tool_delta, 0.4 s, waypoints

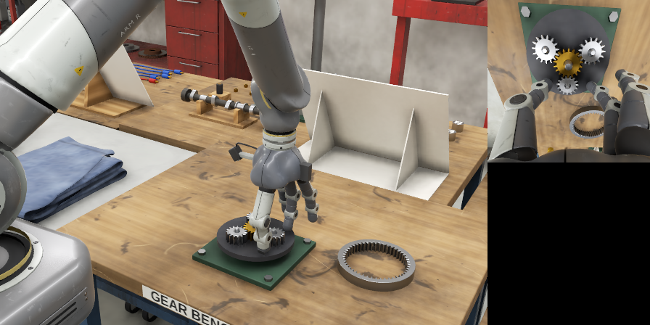R 68 579 960, 1 100 0, 56 -1 83, 67, tips 0 -44 183, 30 93 177, 0 46 185, -30 93 177. Base. Camera 1500, 0 42 91, 100 -1 0

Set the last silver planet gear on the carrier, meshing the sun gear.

R500497508501501500586t500451493i500498501m500544493r500498500 B500500500
